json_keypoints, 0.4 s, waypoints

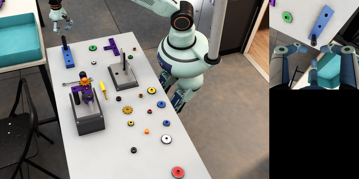R 525 -389 173, 0 0 -100, 98 -19 0, 37, tips 0 -26 133, 23 13 132, -23 13 132. Base. Camera 808 974 1147, -33 -58 -75, -87 49 1
{"arm": {"points": [524.8, -389.2, 292.5, 497.2, -384.0, 172.4, 552.9, -394.9, 172.6], "thumb": [0.0, -26.4, 132.7], "index": [22.5, 13.2, 132.4], "middle": [-23.0, 13.2, 132.4]}, "base": [0.0, 0.0, 0.000]}

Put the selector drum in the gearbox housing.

{"arm": {"points": [523.8, -389.0, 221.2, 496.7, -384.1, 101.0, 552.2, -394.9, 101.4], "thumb": [0.0, -26.1, 132.6], "index": [22.7, 13.2, 132.3], "middle": [-23.1, 13.2, 132.3]}, "base": [0.0, 0.2, 0.000]}
